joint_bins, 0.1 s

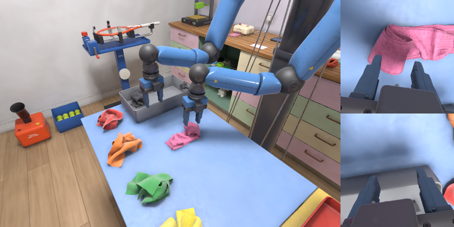R joints 2 17 92 0 -109 -92, 532 -234 128, 0 0 -100, 100 0 0, 60. L joints -40 14 86 -2 -96 116, 436 -73 75, 8 -2 -100, 97 -24 9, 49. Torso joints 757. Base. Camera 850 402 607, -42 -66 -62, -83 56 -3

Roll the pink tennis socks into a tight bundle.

128 128 128 128 128 128 162 125 120 137 123 137 131 141 128 128 128 128
